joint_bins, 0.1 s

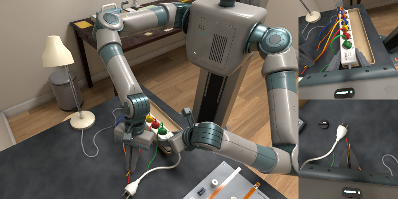R joints 99 5 -116 81 90 -57 -124, 702 63 17, 26 10 -96, 36 -93 0, 6. L joints 44 35 -38 110 -90 89 -44, 527 86 42, -13 -66 -74, -98 20 0, 55. Torso joints 600. Camera 953 383 708, -55 -51 -66, -68 73 0

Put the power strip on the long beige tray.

128 128 128 128 128 128 128 1 128 128 128 128 128 128 128 89 128
